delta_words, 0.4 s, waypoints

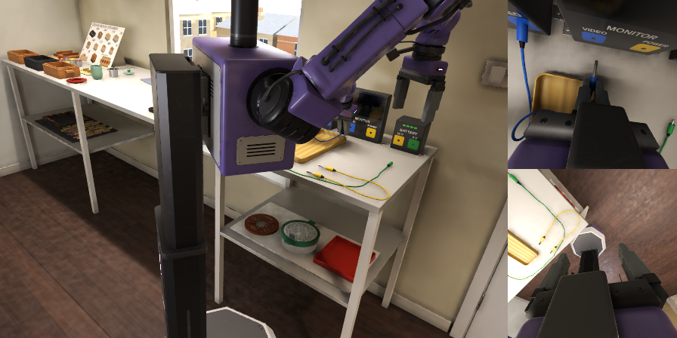R 403 243 852, 0 100 0, 32 0 -95, 94. L 390 488 1363, 24 93 29, 77 0 -64, 12. Base. Camera 537, 2 45 89, 100 -5 0

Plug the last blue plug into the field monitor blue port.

R right 0 L right 5 down 1 away 12 tipaway 0 close 12
